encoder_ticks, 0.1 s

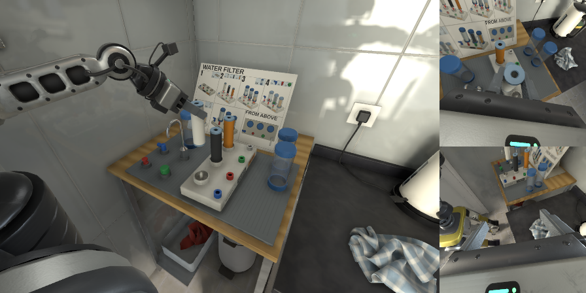R joints 60 60 -24 108 -56 90 -40, 387 -192 1177, 5 80 -59, 100 0 7, 110. L joints 88 104 -76 120 -79 51 -6, 419 398 1098, 71 -27 -65, -36 -93 0, 34. Torso joints 419. Base. Head 41 35. Camera 107 57 1309, 62 53 -58, 65 -76 0
2735,2731,1773,3275,1407,3071,1598,110,3049,3237,1189,3416,1151,2633,1980,34,419,0,0,2048,2509,2450

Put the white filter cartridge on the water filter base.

2735,2731,1773,3275,1407,3070,1598,110,3030,3285,1159,3496,1150,2584,1972,0,419,0,0,2048,2509,2450
